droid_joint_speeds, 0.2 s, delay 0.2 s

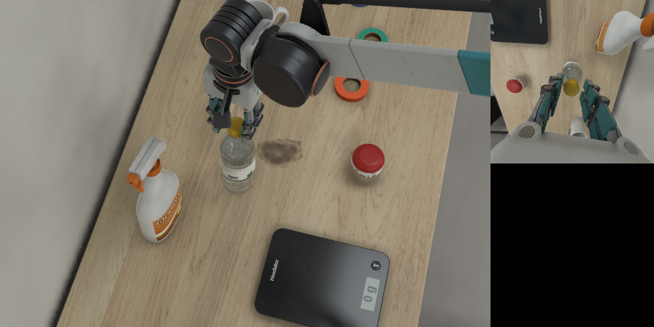R joints 18 40 120 0 90 83, 703 -214 226, 0 0 -100, 98 -18 0, 42. Torso joints 207. Camera 505 456 1417, 12 -45 -89, -97 -26 0

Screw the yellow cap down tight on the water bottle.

[0.00, -0.04, -0.06, 0.00, 0.00, 0.00, 0.65, 0.000]
